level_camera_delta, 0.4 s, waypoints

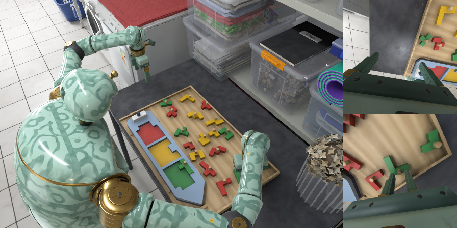R 221 959 533, -1 100 0, 100 1 8, 26. L -200 844 1035, 0 100 0, 51 0 -86, 110. Base. Camera 1014, -5 74 67, 100 7 0

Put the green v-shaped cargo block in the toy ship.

R501517502500500500500 L500500500 B500500500
